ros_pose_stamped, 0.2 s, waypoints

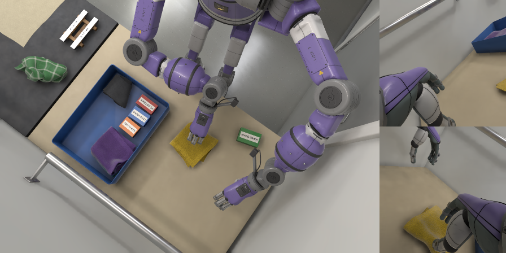R 453 106 71, 14 0 -99, 99 -1 14, 45, tips 15 17 124, 21 76 125, 4 77 125, -13 77 122. L 620 270 126, 22 -14 -97, -81 52 -26, 66, tips 15 -6 124, 21 -87 125, 4 -87 125, -13 -87 122. Base. Camera 615 128 1302, -14 -6 -99, -40 92 0
right_pose: {position: {x: 0.4529, y: 0.1060, z: 0.0708}, orientation: {x: 0.709, y: 0.701, z: 0.050, w: 0.050}}
right_gripper: {position: 0.0448}
right_thumb: {thumb_x: 0.0147, thumb_y: 0.0169, thumb_z: 0.1244}
right_index: {index_x: 0.0211, index_y: 0.0765, index_z: 0.1253}
right_middle: {middle_x: 0.0039, middle_y: 0.0769, middle_z: 0.1253}
right_ring: {ring_x: -0.0127, ring_y: 0.0772, ring_z: 0.1218}
left_pose: {position: {x: 0.6198, y: 0.2697, z: 0.1264}, orientation: {x: -0.476, y: 0.870, z: -0.114, w: 0.062}}
left_gripper: {position: 0.0661}
left_thumb: {thumb_x: 0.0147, thumb_y: -0.0062, thumb_z: 0.1243}
left_index: {index_x: 0.0214, index_y: -0.0874, index_z: 0.1255}
left_middle: {middle_x: 0.0043, middle_y: -0.0873, middle_z: 0.1249}
left_ring: {ring_x: -0.0128, ring_y: -0.0875, ring_z: 0.1215}
base: {forward: 0.0000, left: 0.0000, turn_left: 0.000}

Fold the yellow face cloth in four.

right_pose: {position: {x: 0.4661, y: 0.1007, z: 0.0708}, orientation: {x: 0.732, y: 0.680, z: 0.033, w: 0.031}}
right_gripper: {position: 0.0558}
right_thumb: {thumb_x: 0.0147, thumb_y: 0.0099, thumb_z: 0.1244}
right_index: {index_x: 0.0211, index_y: 0.0835, index_z: 0.1253}
right_middle: {middle_x: 0.0039, middle_y: 0.0829, middle_z: 0.1253}
right_ring: {ring_x: -0.0127, ring_y: 0.0842, ring_z: 0.1218}
left_pose: {position: {x: 0.6202, y: 0.2685, z: 0.1260}, orientation: {x: -0.477, y: 0.869, z: -0.117, w: 0.063}}
left_gripper: {position: 0.0667}
left_thumb: {thumb_x: 0.0148, thumb_y: -0.0057, thumb_z: 0.1243}
left_index: {index_x: 0.0214, index_y: -0.0875, index_z: 0.1255}
left_middle: {middle_x: 0.0033, middle_y: -0.0876, middle_z: 0.1259}
left_ring: {ring_x: -0.0128, ring_y: -0.0876, ring_z: 0.1216}
base: {forward: -0.0002, left: 0.0001, turn_left: 0.000}
